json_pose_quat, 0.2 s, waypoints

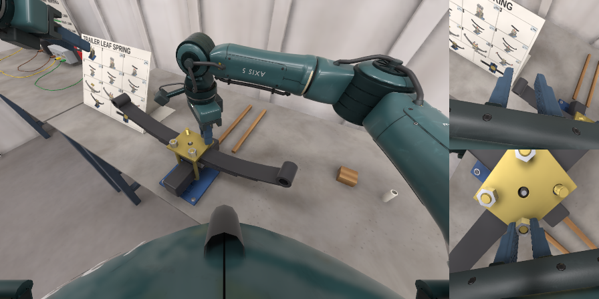R 450 49 153, 0 0 -100, 91 42 0, 18. L 543 334 351, 74 -14 -66, -18 -98 0, 32. Base. Head 0 48. Camera 108 -1 481, 67 0 -74, 0 -100 0
{"right": {"position": [0.450, 0.049, 0.153], "rotation": [0.001, 0.538, 0.843, -0.002], "gripper": 0.018}, "left": {"position": [0.543, 0.334, 0.351], "rotation": [0.039, 0.906, -0.084, 0.413], "gripper": 0.032}, "base": [0.000, 0.000, 0.000], "head": [-0.002, 0.839]}

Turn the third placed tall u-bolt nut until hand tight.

{"right": {"position": [0.450, 0.051, 0.153], "rotation": [0.000, 0.729, 0.685, -0.002], "gripper": 0.000}, "left": {"position": [0.544, 0.335, 0.351]}, "head": [-0.002, 0.836]}
